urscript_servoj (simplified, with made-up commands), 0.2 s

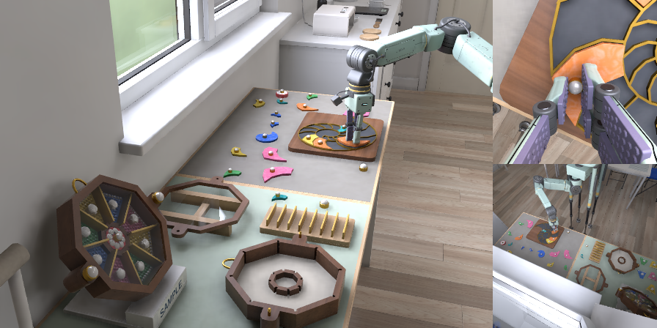R joints 52 104 -89 113 -76 85 21, 675 45 51, 0 0 -100, 64 -77 0, 12. Torso joints 572. Base. Camera 294 1614 756, 39 -80 -45, -90 -43 0
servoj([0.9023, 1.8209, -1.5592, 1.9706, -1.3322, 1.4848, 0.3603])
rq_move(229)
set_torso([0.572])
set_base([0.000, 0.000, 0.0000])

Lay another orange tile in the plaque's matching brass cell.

servoj([0.9022, 1.8152, -1.5682, 1.9744, -1.3421, 1.4767, 0.3651])
rq_move(255)
